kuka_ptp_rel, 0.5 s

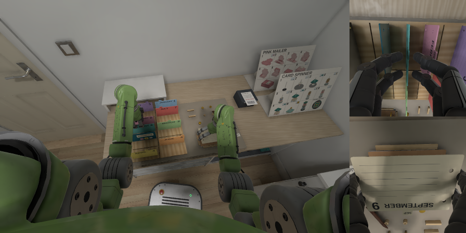R joints -2 -14 44 66 141 118 37, 465 -186 59, 0 0 -100, -26 97 0, 126, tips 18 -80 142, 18 82 141, -18 81 141, -18 -81 141. L joints 8 -25 72 57 47 -130 -126, 459 251 148, 0 0 -100, 97 26 0, 16, tips 18 16 147, 18 -16 146, -18 -16 147, -18 16 147. Torso joints 799. Base. Camera 101 7 850, 51 5 -86, 10 -99 0

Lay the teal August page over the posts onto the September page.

R: PTP_REL {A1 -0.18, A2 2.01, A3 -2.52, A4 -2.05, A5 0.66, A6 -2.26, A7 1.87}
R: SET_thumb({thumb_x 0.0, thumb_y -7.9, thumb_z -1.0})
R: SET_index({index_x 0.0, index_y 12.9, index_z -1.1})
R: SET_middle({middle_x 0.0, middle_y 13.1, middle_z -1.6})
R: SET_ring({ring_x 0.0, ring_y -14.7, ring_z -1.5})
L: PTP_REL {A1 -0.03, A2 2.25, A3 -6.58, A4 0.00, A5 -4.36, A6 7.02, A7 -4.33}
L: GRIP(12.9)
L: SET_thumb({thumb_x 0.0, thumb_y -2.5, thumb_z 0.4})
L: SET_index({index_x 0.0, index_y 2.1, index_z 0.0})
L: SET_middle({middle_x 0.0, middle_y 3.1, middle_z 0.0})
L: SET_ring({ring_x 0.0, ring_y -3.9, ring_z -1.0})
